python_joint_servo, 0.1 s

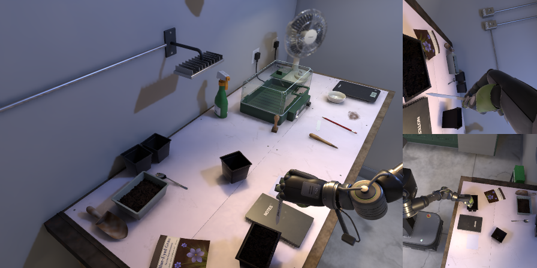R joints 146 33 39 123 -137 -53 73, 552 -60 170, 55 -37 -75, 80 49 35, 0, tips 16 42 113, 21 53 110, 6 50 62, -12 48 56, -26 45 52. Torso joints 699. Camera 399 502 759, 49 -65 -58, -80 -60 0
arm.servo_j([2.548, 0.576, 0.687, 2.146, -2.394, -0.925, 1.279])
arm.gripper.move(0.000)
arm.move_thumb(0.016, 0.042, 0.113)
arm.move_index(0.021, 0.053, 0.110)
arm.move_middle(0.006, 0.050, 0.062)
arm.move_ring(-0.012, 0.048, 0.056)
arm.move_little(-0.026, 0.045, 0.052)
torso.move(0.699)

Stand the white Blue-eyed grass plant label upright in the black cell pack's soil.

arm.servo_j([2.534, 0.414, 0.705, 2.156, -2.460, -1.041, 1.323])
arm.move_thumb(0.018, 0.050, 0.111)
arm.move_index(0.022, 0.047, 0.108)
